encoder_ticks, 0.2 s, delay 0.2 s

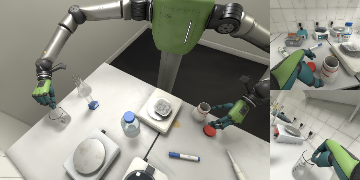R joints 92 67 -115 64 5 35 88, 667 -469 1021, 43 33 -84, 74 39 54, 0, tips 15 41 125, 16 54 126, 7 45 63, -11 43 56, -22 42 51. L joints -20 67 11 123 84 -41 24, 433 286 978, 2 -59 -81, -99 9 -9, 81, tips 15 1 124, 24 -95 126, 6 -95 126, -10 -41 64, -22 -40 59. Camera 800 58 1593, -52 -25 -82, -36 93 -5
3096,2809,739,2776,2103,2446,3046,0,15,41,125,16,54,126,7,45,63,-11,43,56,-22,42,51,1816,2808,2176,3444,3008,1578,2316,81,15,1,124,24,-95,126,6,-95,126,-10,-41,64,-22,-40,59

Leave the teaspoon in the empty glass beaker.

3084,2806,745,2773,2111,2445,3036,0,17,53,121,18,41,121,7,45,63,-11,43,56,-22,42,51,2117,2849,1912,3400,2943,1467,2176,81,15,1,124,24,-94,126,6,-95,126,-10,-41,65,-21,-39,59
